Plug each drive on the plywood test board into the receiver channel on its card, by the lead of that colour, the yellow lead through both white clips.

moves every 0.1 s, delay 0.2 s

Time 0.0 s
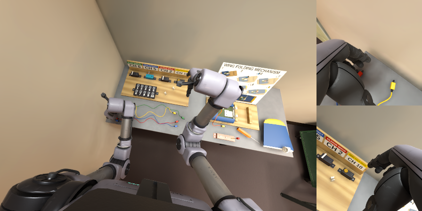C571 R538621319501600500518500598096t515488623i526605624m505606625r484606622l460602603e534637246 L422673303492582557563460567096t515512623i526395624m505394625r484394622l460398603e449652218 E510572

hold
E510503
E535501
E569497
E599493
E613489
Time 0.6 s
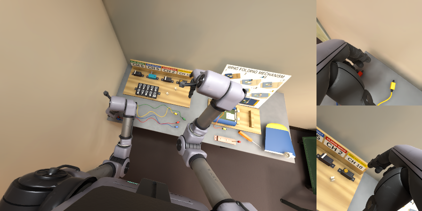C571 R541621317501600500522500598096t515488623i526605624m505606625r484606622l460602603e534637244 L424673306494582557565460564096t515512623i526395624m505394625r484394622l460398603e448652220 E517572

E606489
E579491
hold
hold
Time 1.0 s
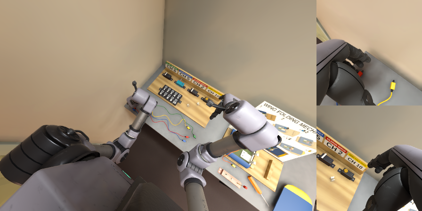C570 R571620293501600500561500580096t515488623i526605624m505606625r484606622l460602603e534636230 L460673332518582555586460531096t515512623i526395624m505394625r484394622l460398603e445651244 E543569

hold
hold
hold
hold
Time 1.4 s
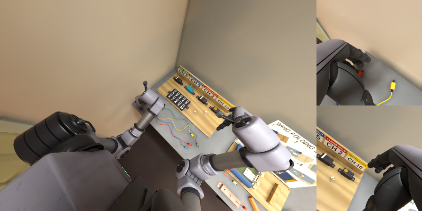C568 R581620279501600500571500570096t515488623i526605624m505606625r484606622l460602603e536635221 L477672333526582551590460519096t515512623i526395624m505394625r484394622l460398603e450651247 E546569

hold
Lm500501500
Lm500515500r501508501l500501501
Lm500547485r503538496l504520506
Lm500555465r505563470l511551498
Li500501500m500543453r504554450l512562471
Lm500519463r502529453l508542452
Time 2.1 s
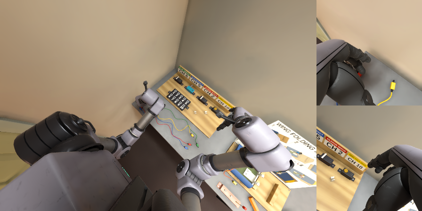C568 R581620279501600500571500570096t515488623i526605624m505606625r484606622l460602603e536635221 L478672333526582551590460518081t515512623i526395624m505438611r487432616l465420609e451651247 E546569

Lr500505472l503516461
Li500499500r500500491
Lr500499495l500500495
R500498500 L500498500l500499497
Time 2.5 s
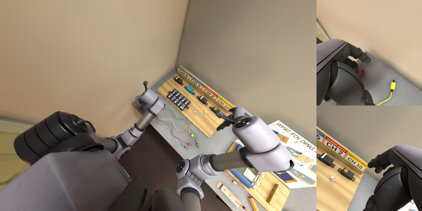C568 R581620279501600500571500570096t515488623i526605624m505606625r484606622l460602603e536635221 L478672333526582551590460518071t515512623i526395624m505457575r489460568l473464563e451651248 E546569

R500491500e500491500 L500491500e500491500
R500482500e500482500 L500482500e500482500
R500477500e500477500 L500477500e500477500
R500479500e500479500 L500479500e500478500
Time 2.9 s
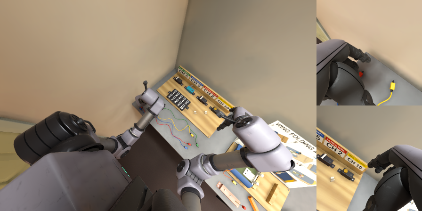C568 R581616279501600500571500570096t515488623i526605624m505606625r484606622l460602603e536632221 L478669333526582551590460518072t515512623i526395625m505457575r489460566l473463560e451648248 E546569

R500483500e499482499 L500483500e499481500
Re499489499 Le499488500
R500498500
hold
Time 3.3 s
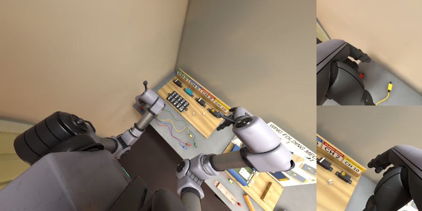C568 R578619281501600500572500569096t515488623i526605624m505606625r484606622l460602603e532635224 L475671336527582551590460518072t515512623i526395625m505457575r489460566l473463560e446650251 E546569

hold
hold
R502505497499500499500 L500499500t500499500i500502500
R506511493499501497500 Lt500496501i499505501
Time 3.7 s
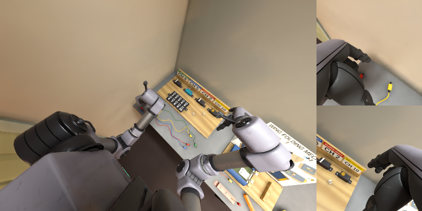C568 R578620281501600500572500569096t515488623i526605624m505606625r484606622l460602603e532636224 L474673336527582551590460518071t515512623i526395625m505457575r489460566l473463560e446651251 E546569

R511520487498502494500 Lt500492501i499507501
R516528482497503491500 Lt500490501i499509501
R519535476496503489500 Lt500489500i499510500
R520539471495503488500 Lt500489500i499511500
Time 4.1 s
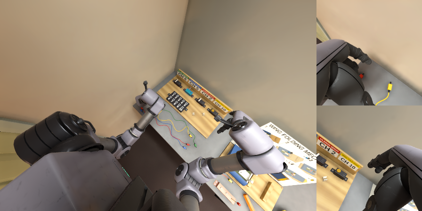C568 R582627276508600497574496568096t515488623i526605624m505606625r484606622l460602603e530640217 L474672336527582551590460518060t515505624i525403626m505457575r489460566l473463560e447651251 E546569

R518539468494502486500 Lt500489500i499511500
R516538466493500485500 Lt500489500i499511500
R512535464492499485500 Lt500489500i499511500
R510532462492498485500 Lt500489500i499511500
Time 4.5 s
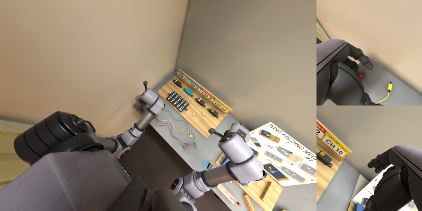C568 R591645261529595487573487567096t515488623i526605624m505606625r484606622l460602603e524648199 L474672336527582551590460518037t515490624i524418626m505457575r489460566l473463560e446651251 E546569

R506531462492496484500 Lt500491500i499511500
R503528463491494484500 Lt500492500i500505500
R499524465491493485500 Lt500492500i500505500
R496520466491492485500 L500500500t500499500i499506499
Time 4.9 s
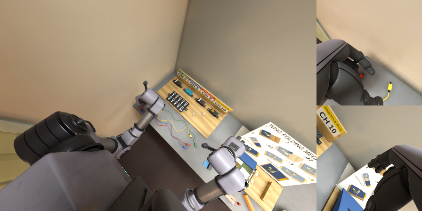C568 R594655248548586480566480572096t515488623i526605624m505606625r484606622l460602603e516652177 L474672336527582551590460518022t515480624i523429626m505457575r489460566l473463560e447651251 E546569

R492516469492490486500 Lt501484496i498522494m500500497r500500498l500500498
R489515471492488487500 Lt499500500i500502500m500499500r500500501l500500499
R487513474492488488500 Lt500497500i500501500r500500501
R484510476493487488500 Lt500505502i501490503m500500501l500500501
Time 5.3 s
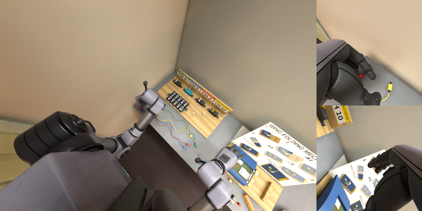C568 R592662234567571478551478583096t515488623i526605624m505606625r484606622l460602603e508648155 L474672336527582551590460518004t516469623i521444623m505457573r489460565l473463559e446651251 E546569

R480508479494486489500 Lt500502501
R477507481494485490500
R477505484495486492500
R478504486495487494500
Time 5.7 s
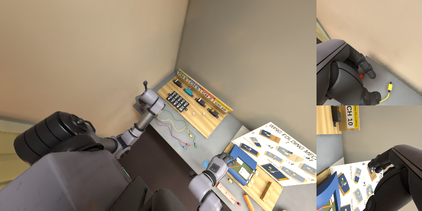C568 R585665226581558487530479593096t515488623i526605624m505606625r484606622l460602603e502640137 L474672336527582551590460518014t515474625i522434626m505456574r489460566l473463560e446651251 E546569

R484502490497490495500
R489501495498493497500
R495501498
hold
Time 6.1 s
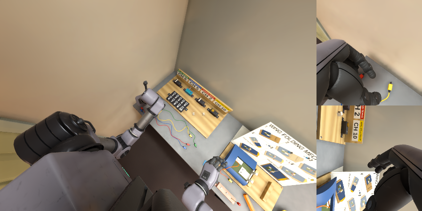C568 R578666222586551497514482597096t515488623i526605624m505606625r484606622l460602603e499633126 L474672336527582551590460518014t515474625i522434626m505456574r489460566l473463560e447651251 E546569

R500500500
hold
hold
B500499495
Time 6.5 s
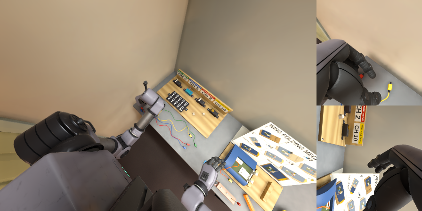C568 R577666222586551497514483598096t515488623i526605624m505606625r484606622l460602603e499633126 L474672336527582551590460518014t515474625i522434626m505456574r489460566l473463560e446651251 E546569

B501499486
B502498474
B503496463
B503495454
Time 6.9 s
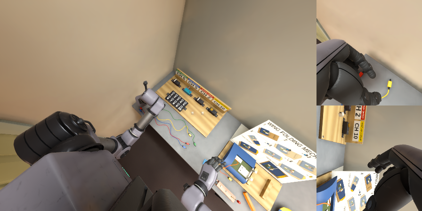C569 R583666217586551496515483597096t515488623i526605624m505606625r484606622l460602603e504633121 L482672333527582551590460516014t515474625i522434626m505456574r489460566l473463560e453651248 E546569

B504494445
B504494437
B505493429
B505492424
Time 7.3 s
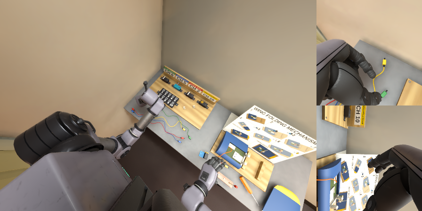C569 R579667213586551492519482597096t515488623i526605624m505606625r484606622l460602603e496634122 L483673334529582550591460512014t515474625i522434626m505456574r489460566l473463560e451652250 E546569

B505491420
B505491417
B505492417
B506492415
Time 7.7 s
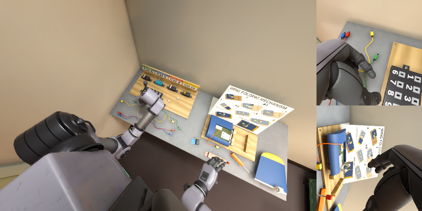C569 R580667209585551489523482596096t515488623i526605624m505606625r484606622l460602603e496634121 L488673333531582548591460509014t515474625i522434626m505456574r489460566l473463560e451652250 E546569

B506492419
B505492422
B505492424
B504492430
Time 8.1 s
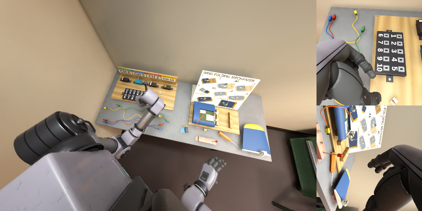C569 R582668213586551493519482597096t515488623i526605624m505606625r484606622l460602603e499635121 L485674333529582550591460513014t515474625i522434626m505456574r489460566l473463560e453653250 E546569

B504493438
B504495447
B503496456
B502497466
